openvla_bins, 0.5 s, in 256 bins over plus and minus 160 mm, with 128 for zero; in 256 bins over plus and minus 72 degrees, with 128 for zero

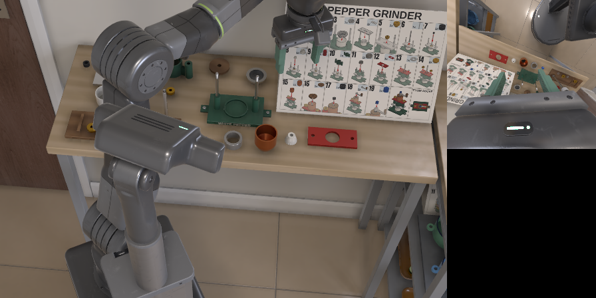R 153 -181 1342, -1 60 80, -93 29 -23, 70. Base. Camera 1372, 1 -59 -80

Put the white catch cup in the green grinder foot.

56 125 181 128 131 131 162 128 128 128
